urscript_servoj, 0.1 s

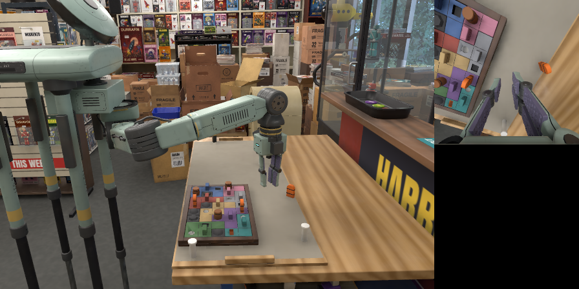R joints 69 101 -79 89 -78 101 -91, 721 -216 102, -1 1 -100, 92 39 0, 22. Torso joints 619. Base. Camera 564 -1132 550, 0 94 -34, 100 -1 -2
servoj([1.2102, 1.7652, -1.3810, 1.5566, -1.3683, 1.7629, -1.5915])
rq_move(208)
set_torso([0.619])
set_base([0.000, 0.000, 0.0000])

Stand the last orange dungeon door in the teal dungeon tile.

servoj([1.0320, 1.7508, -1.4141, 1.4035, -1.4144, 1.7502, -1.8553])
set_base([0.000, 0.000, -0.0002])
